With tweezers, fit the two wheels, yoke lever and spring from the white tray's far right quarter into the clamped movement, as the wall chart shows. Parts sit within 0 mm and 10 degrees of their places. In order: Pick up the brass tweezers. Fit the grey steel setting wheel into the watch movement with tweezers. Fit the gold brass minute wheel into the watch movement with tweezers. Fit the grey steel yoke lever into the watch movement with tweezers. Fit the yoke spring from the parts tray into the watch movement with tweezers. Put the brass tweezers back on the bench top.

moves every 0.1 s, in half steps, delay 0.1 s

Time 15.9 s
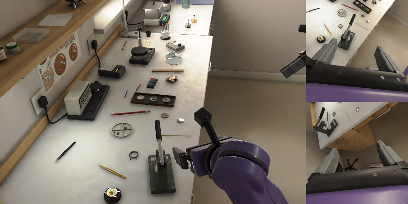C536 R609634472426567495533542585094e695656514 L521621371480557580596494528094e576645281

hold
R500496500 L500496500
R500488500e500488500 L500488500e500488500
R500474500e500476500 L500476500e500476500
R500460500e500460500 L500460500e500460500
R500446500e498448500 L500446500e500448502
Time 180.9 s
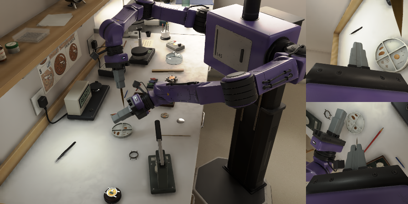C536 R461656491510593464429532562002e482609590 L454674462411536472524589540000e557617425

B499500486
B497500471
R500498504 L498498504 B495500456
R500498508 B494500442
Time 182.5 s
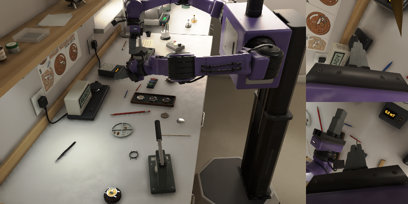C536 R466656565492593464468532589002e533609641 L446674543409536519540589523000e519617460

hold
hold
hold
hold
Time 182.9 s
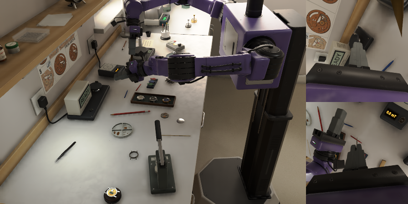C536 R466656564492593464467532589002e532609641 L446674542409536518540589524000e519617460

L498500500500502500500
L494502504498506500500
L488504512496512500500
L485506521494520500500
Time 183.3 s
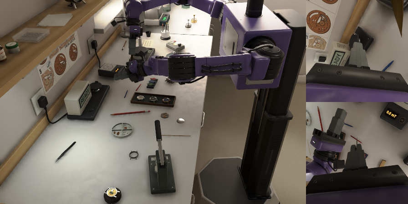C536 R466656564492593464467532589002e532609641 L446674542409536519540589523000e519618459

L479506527492526500500
L477508531492534498500
L475510535490540498500
L476514539490546498500
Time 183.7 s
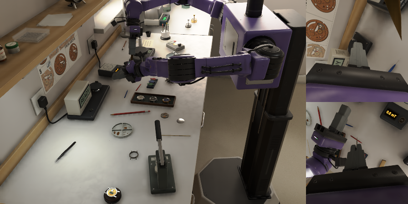C536 R466656564492593464467532589002e532609641 L443675546412538530543589513000e519619459

L478514541488552500500
L482514539488558502500
L487512535488562502500
L495512528490566504500
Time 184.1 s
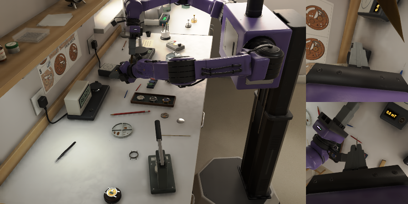C536 R466656564492593464467532589002e532609641 L439677553423540550544590496000e519620459

L503512522490568504500
L511510514492570506500
L518508503494570508500
L526506493496570508500e504518490
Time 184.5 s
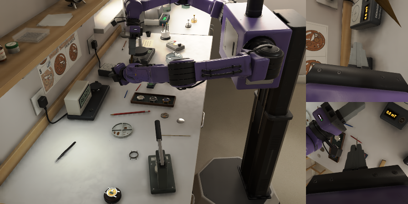C536 R466656564492593464467532589002e532609641 L439679556443541571536590477000e519623457

L531504483496568510500
L535502475498566512500
L537500468501562514500
L539500462501558514500
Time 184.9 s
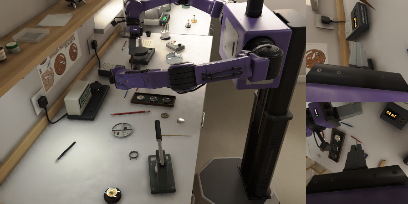C536 R466656564492593464467532589002e532609641 L444679554469540586521591465000e519626456

L538500458500552512500e502510496
L536498456500548512500e502506498
L534498459500542510500e500506500
L531498463502536510500e500508500
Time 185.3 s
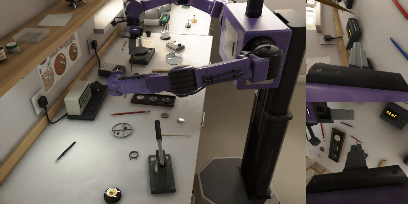C536 R466656564492593464467532589002e532609641 L449679549489539591506592462000e520627455

L525500469502528508500
L517502477500520506500
hold
L506500494
